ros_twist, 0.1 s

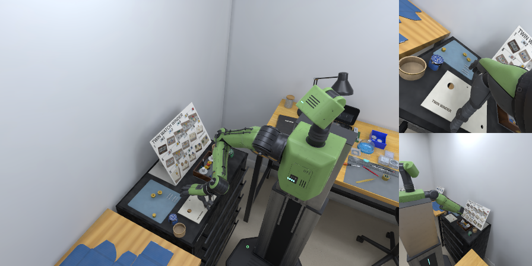R 249 -404 947, 1 -7 -100, 15 -99 7, 96, tips 15 -29 113, 21 122 114, 4 122 115, -12 123 112. Base. Camera 932 108 2147, -61 -44 -66, -60 80 2

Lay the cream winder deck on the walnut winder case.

twist: {linear: {x: -0.038, y: -0.007, z: -0.037}, angular: {x: 0.04, y: 0.04, z: -0.07}}
gripper: {position: 0.096}
thumb: {thumb_x: 0.000, thumb_y: 0.005, thumb_z: 0.009}
index: {index_x: 0.000, index_y: 0.000, index_z: 0.000}
middle: {middle_x: 0.000, middle_y: 0.000, middle_z: 0.000}
ring: {ring_x: 0.000, ring_y: 0.000, ring_z: 0.000}
cmd_vel: {linear: {x: 0.000, y: 0.000}, angular: {z: 0.00}}
